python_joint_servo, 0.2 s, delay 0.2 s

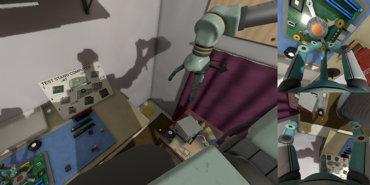R joints -8 125 6 123 -85 82 99, 340 -395 1146, 0 0 -100, 0 100 0, 142, tips 0 -82 147, 71 41 147, -71 41 147. L joints 30 65 -39 98 -145 106 153, 416 458 863, 0 0 -100, -96 29 0, 12, tips 0 13 147, 12 -7 147, -13 -7 147. Torso joints 432. Base. Camera 97 -35 1475, 63 -30 -71, -43 -90 0
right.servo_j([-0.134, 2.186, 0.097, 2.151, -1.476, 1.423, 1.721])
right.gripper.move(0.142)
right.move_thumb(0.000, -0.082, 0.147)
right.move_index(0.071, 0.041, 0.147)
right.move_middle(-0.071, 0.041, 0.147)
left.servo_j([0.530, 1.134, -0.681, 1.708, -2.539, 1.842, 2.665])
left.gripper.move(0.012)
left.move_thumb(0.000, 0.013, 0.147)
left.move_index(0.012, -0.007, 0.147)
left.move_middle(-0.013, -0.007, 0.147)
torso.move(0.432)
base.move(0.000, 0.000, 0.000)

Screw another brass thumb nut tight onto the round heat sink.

left.servo_j([0.653, 1.179, -0.873, 1.702, -2.437, 1.732, 1.779])
left.gripper.move(0.000)
left.move_thumb(0.000, 0.003, 0.141)
left.move_index(0.000, 0.000, 0.139)
left.move_middle(0.001, 0.000, 0.139)
